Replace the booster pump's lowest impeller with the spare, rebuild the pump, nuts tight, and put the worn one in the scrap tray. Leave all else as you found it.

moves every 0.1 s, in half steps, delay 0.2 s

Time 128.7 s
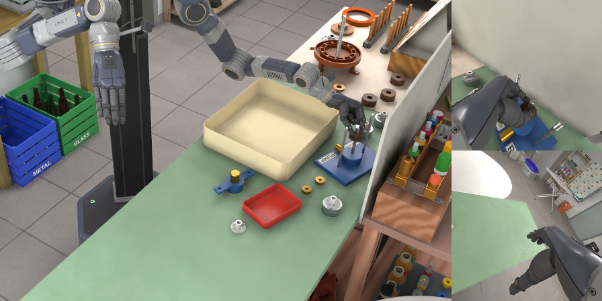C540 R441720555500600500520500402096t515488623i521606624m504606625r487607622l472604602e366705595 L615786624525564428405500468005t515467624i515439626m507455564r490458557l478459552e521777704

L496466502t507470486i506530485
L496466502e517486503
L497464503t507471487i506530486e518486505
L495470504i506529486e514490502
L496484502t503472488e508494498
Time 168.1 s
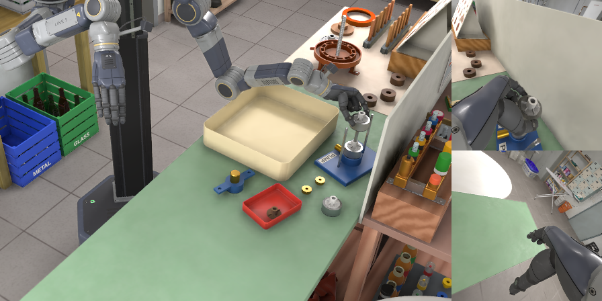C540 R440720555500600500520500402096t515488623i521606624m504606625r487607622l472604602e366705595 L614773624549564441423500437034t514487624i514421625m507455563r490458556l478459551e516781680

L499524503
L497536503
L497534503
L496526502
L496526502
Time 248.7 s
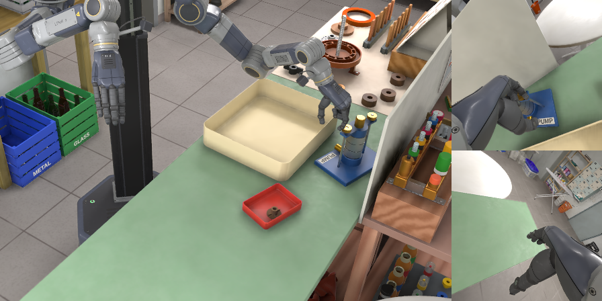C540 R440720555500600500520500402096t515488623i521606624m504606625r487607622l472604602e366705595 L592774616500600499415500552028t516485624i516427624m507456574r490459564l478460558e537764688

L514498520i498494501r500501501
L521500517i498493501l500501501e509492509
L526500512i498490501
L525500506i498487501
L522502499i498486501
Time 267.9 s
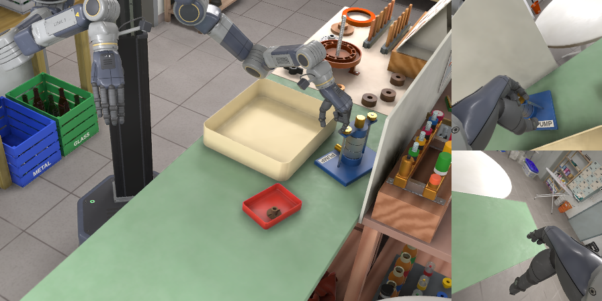C540 R440720555500600500520500402096t515488623i521606624m504606625r487607622l472604602e366705595 L593775614500600499415500552027t515485624i516429625m507456574r490460566l478461560e538763687

L538500515i499493501
L528498518499488498500
L514498507499472498500
L504498500500458500500
L499498498500450500500
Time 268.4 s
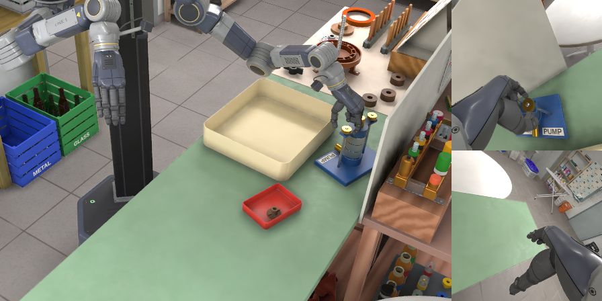C540 R441720555500600500520500402096t515488623i521606624m504606625r487607622l472604602e366705595 L603775614500600500411500546030t515485624i515422626m507456574r490460566l478461560e541760685

L497498499502446499500e504488470
L496498502502448499500
L497496503500466500500
L499496503500486500500
hold
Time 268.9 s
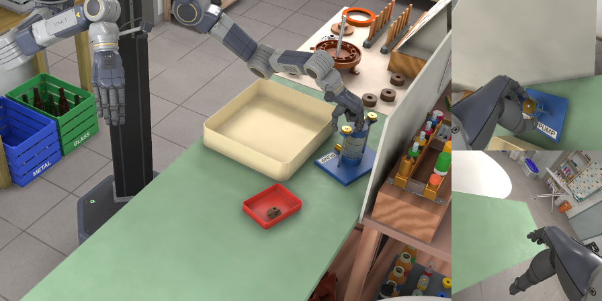C540 R440720555500600500520500402096t515488623i521606624m504606625r487607622l472604602e366705595 L603775613500600500400500505030t515485624i515422626m507456574r490460566l478461560e541758678

hold
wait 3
L496500502
hold
hold
hold
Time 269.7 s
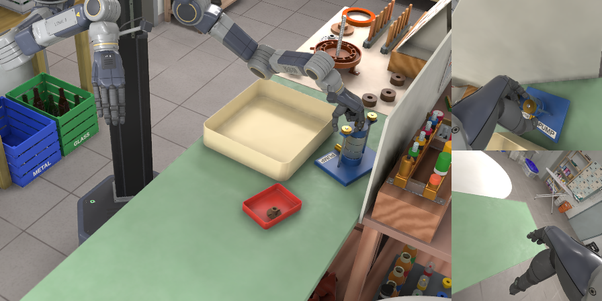C540 R440720555500600500520500402096t515488623i521606624m504606625r487607622l472604602e366705595 L603775613500600500400500499030t515485624i515422626m507456574r490460566l478461560e542757676

Lt500494500i500506500
hold
Li500506500
Lt500496500i500506500
Lt500496500i500506500
Lt500496500i500506500
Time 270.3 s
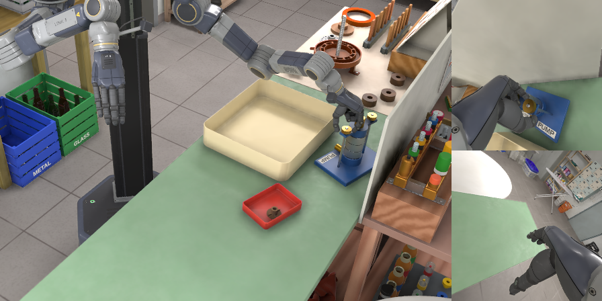C540 R440720555500600500520500402096t515488623i521606624m504606625r487607622l472604602e366705595 L603775613500600500400500499022t516479624i515428626m507456574r490460566l478461560e541757676

Lt499496500i500502500
Lt499495500i500501499
Lt500495500
Lt500495500
Lt500496499i500507499
Lt501492497i502513497m500500497r500500498l501499498
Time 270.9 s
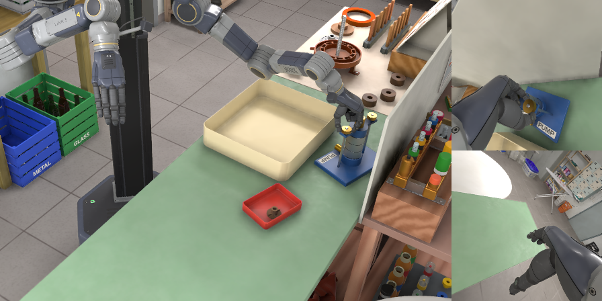C540 R440720555500600500520500402096t515488623i521606624m504606625r487607622l472604602e366705595 L603775613500600500400500499014t515473625i515431625m507456574r490460566l478461560e541757676

Lt501487496i502518496r500500497
Lm500500497l501499497
L496496502500512500500i502515496m500500497r500500497l501500497
L496496502500544500500m500500497r500500497
L496498502498570501500m500500497r500500497l500500498
L496498502498578501500m500500497r500500497l500500498e500506544
L496498502499578498500
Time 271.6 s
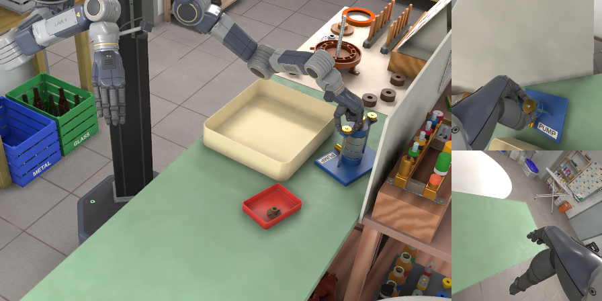C540 R441720555500600500520500402096t515488623i521606624m504606625r487607622l472604602e366705595 L603775613500600500400500508012t515472624i515433626m507456570r490460562l479460556e541758679

L496498500499578498500m500500497r500499497l500499498
L496498500498580501500
L494496501498580501500m500500497l500499498
L494496501498566501500
L496496500500536500500m500499498r499499499l500499499
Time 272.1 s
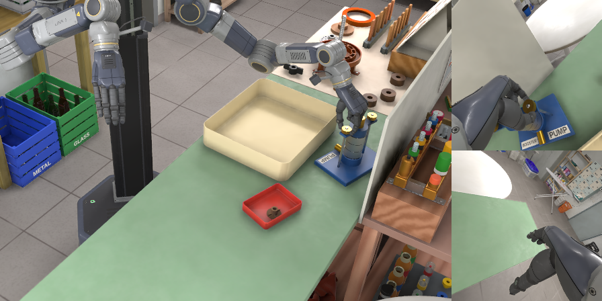C540 R441720555500600500520500402096t515488623i521606624m504606625r487607622l472604602e366705595 L603775614500600500431500573012t516472624i515433626m507456566r490460558l479460553e542758688

L494496501500512500500
hold
Lt499487496r500498499
Lt499492498i501509498r500499499
L494496501t500499500i500502500r500501500
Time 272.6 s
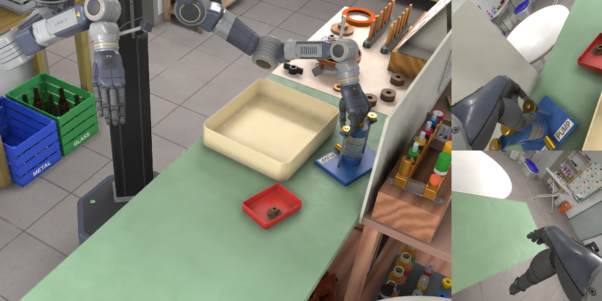C540 R441720555500600500520500402096t515488623i521606624m504606625r487607622l472604602e366705595 L603775614500600500464500593013t516472624i515433625m507455563r490458557l478458551e544755687

Lt500501500i500499500
Lt500502500i500498500
L496496502t501503500i500497500
Lt500506500i500494500m500501502r500500502l500501501
L499494503t500512500i500489500m500501506r500500504l500500503
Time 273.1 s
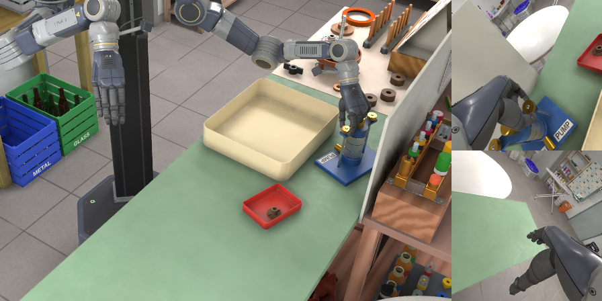C540 R440720555500600500520500402096t515488623i521606624m504606625r487607622l472604602e366705595 L603775613500600499464500593016t515474625i514431626m507455563r490459557l478458551e544755687

L499484503m500502507r500501503l501502505
L494468505i501495500m500501507r500501506l500501503
L482452508m499500506l501502504e509484509
L465442519r500500504
L443440529r500500502l501501503
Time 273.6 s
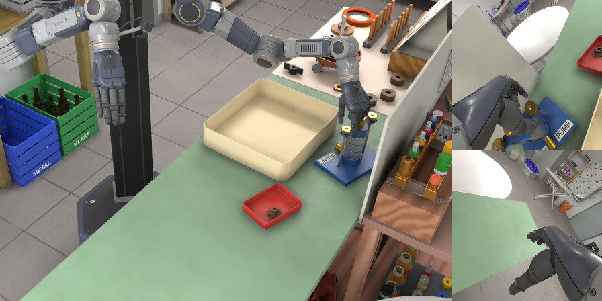C540 R440720555500600500520500402096t515488623i521606624m504606625r487607622l472604602e366705595 L603772614500600500464500593032t516486625i515420626m507457570r490460561l478460556e545753687

L429440537r500500502
L424444540m500500501
L426450536
L439460530
L459474521
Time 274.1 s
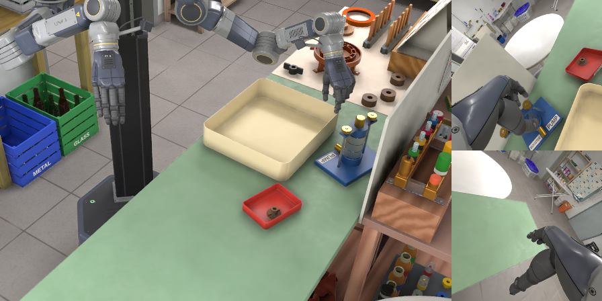C540 R440720555500600500520500402096t515488623i521606624m504606625r487607622l472604602e366705595 L587756621500600499464501593034t516487624i515420626m506457574r490460566l479461559e545754694

L480488509
L493496503
Le504494505
hold
hold
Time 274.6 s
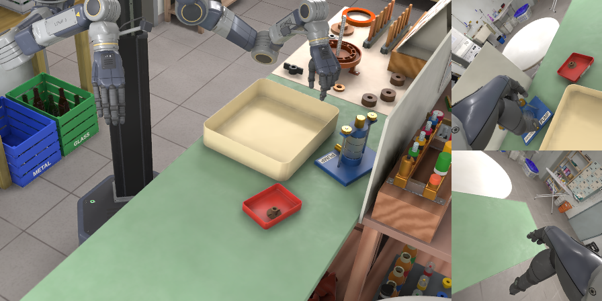C540 R440720555500600500520500402096t515488623i521606624m504606625r487607622l472604602e366705595 L578750626500600500464500593034t516487624i515420626m506457574r490460566l479461559e544755696

hold
hold
hold
hold
hold
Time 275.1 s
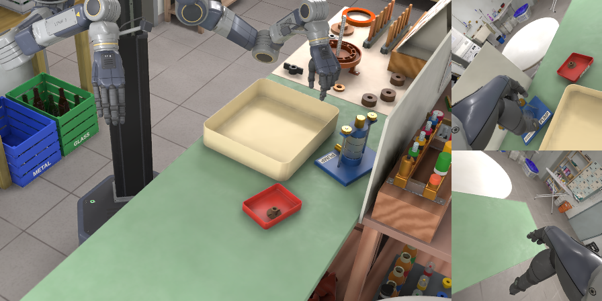C540 R440720555500600500520500402096t515488623i521606624m504606625r487607622l472604602e366705595 L578750626500600500464500593034t516487624i515420626m506457574r490460566l479461559e544754697

hold
hold
hold
hold
hold
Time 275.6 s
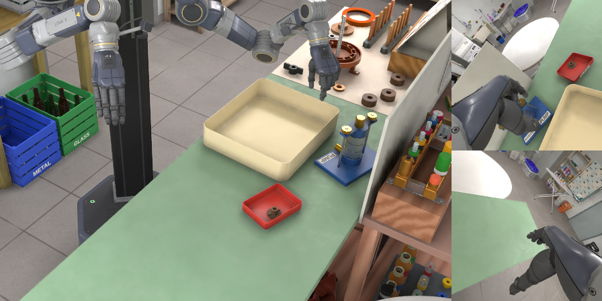C540 R440720555500600500520500402096t515488623i521606624m504606625r487607622l472604602e366705595 L578750626500600500464500593034t516487624i515420626m506457574r490460566l479461559e544754697

done
